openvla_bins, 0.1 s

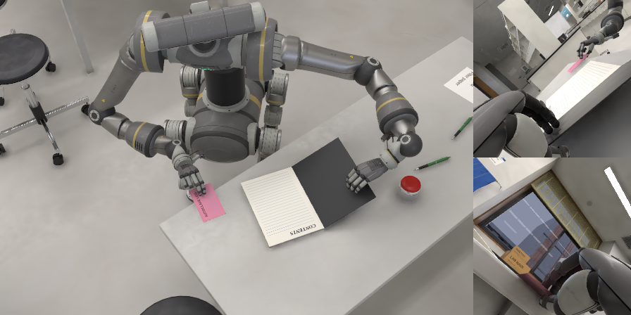R -114 112 1691, 38 91 -13, 16 -20 -97, 2, tips 13 32 104, 20 46 105, 6 47 105, -8 34 51, -17 33 47. L 362 82 1609, -30 69 66, 88 -8 47, 24, tips 13 -21 105, 18 -58 105, 4 -58 105, -11 -59 102, -23 -60 92. Camera 1405, -4 -61 -79

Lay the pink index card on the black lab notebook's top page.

129 121 118 135 126 129 0 128 128 128 128 128 128 128 128 128 128 128 128 128 128 128 128 128 128 128 128 128 76 128 128 128 128 128 128 128 128 128 128 128 128 128 128 128
